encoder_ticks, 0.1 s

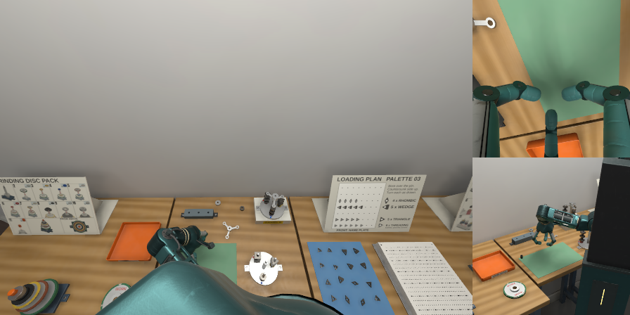R joints -99 10 93 -41 -103 -95, 98 355 929, 0 -1 -100, -100 -7 0, 34, tips 0 -25 136, 22 13 136, -22 13 136. Torso joints 833. Base. Head 50 46. Camera 82 62 1729, 45 53 -72, 76 -65 0
925,2160,3101,1578,878,968,34,0,-25,136,22,13,136,-22,13,136,833,0,0,2048,2614,2572

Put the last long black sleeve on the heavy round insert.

893,2236,2962,1591,948,990,34,0,-25,136,22,12,136,-22,13,136,833,0,0,2048,2613,2572
